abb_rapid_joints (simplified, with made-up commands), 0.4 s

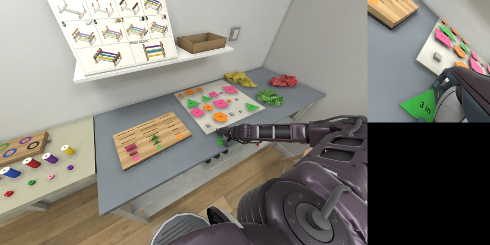R joints 92 93 -131 114 -151 31 -111, 370 -405 0, 0 1 -100, 99 -16 0, 36, tips 13 7 92, 12 73 92, 5 37 55, -8 34 49, -18 34 45. Torso joints 643. Base. Head -28 47. Camera 119 -39 564, 60 -32 -73, -47 -88 0
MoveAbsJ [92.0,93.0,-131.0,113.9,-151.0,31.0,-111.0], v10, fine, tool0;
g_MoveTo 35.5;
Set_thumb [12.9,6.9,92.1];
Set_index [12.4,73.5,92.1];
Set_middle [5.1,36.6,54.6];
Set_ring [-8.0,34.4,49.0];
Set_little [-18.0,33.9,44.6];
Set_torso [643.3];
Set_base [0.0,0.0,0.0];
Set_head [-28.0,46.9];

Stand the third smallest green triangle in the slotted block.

MoveAbsJ [92.3,95.0,-128.4,115.8,-146.9,33.0,-115.8], v30, fine, tool0;
g_MoveTo 20.3;
Set_thumb [12.8,12.6,92.0];
Set_index [13.3,64.8,91.3];
Set_middle [5.1,37.4,53.8];
Set_ring [-8.9,35.2,48.3];
Set_little [-17.9,34.7,43.8];
Set_base [0.0,-0.2,0.0];
Set_head [-28.1,46.9];
